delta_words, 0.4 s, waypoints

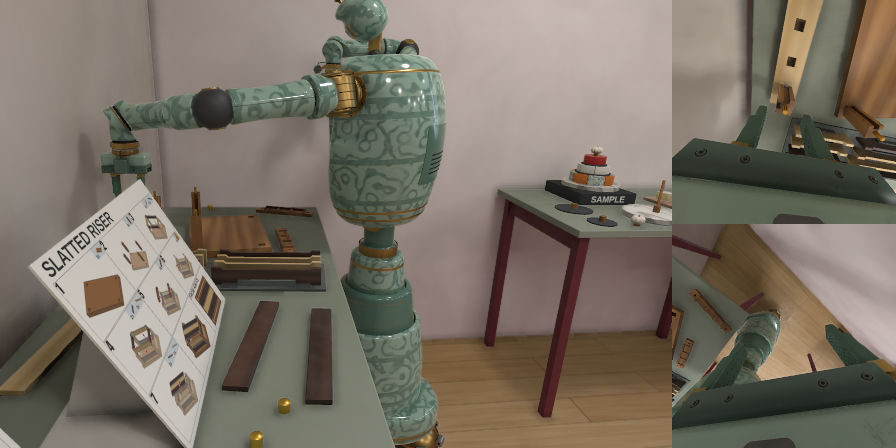R -10 113 1878, 1 100 1, 46 -1 89, 110. L -531 331 1179, 0 100 -1, 100 0 5, 48. Base. Camera 485, 1 31 95, 100 -4 0

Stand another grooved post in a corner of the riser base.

R right 0 L right 1 down 71 tipaway 0 B500500500
